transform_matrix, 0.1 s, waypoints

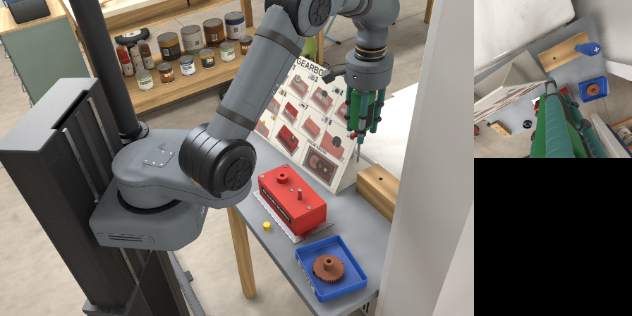R 478 295 1085, -1 -2 -100, 81 -59 0, 48. Base. Camera 392 -555 1722, -21 74 -64, 98 17 -11
matrix: 0.588 0.809 -0.015 0.478 0.808 -0.588 -0.017 0.295 -0.022 -0.002 -1.000 1.085; gripper: 0.048
base: 0.000 0.000 0.000

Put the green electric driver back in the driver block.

matrix: 0.568 0.823 -0.006 0.507 0.823 -0.568 -0.011 0.291 -0.012 0.001 -1.000 1.083; gripper: 0.038
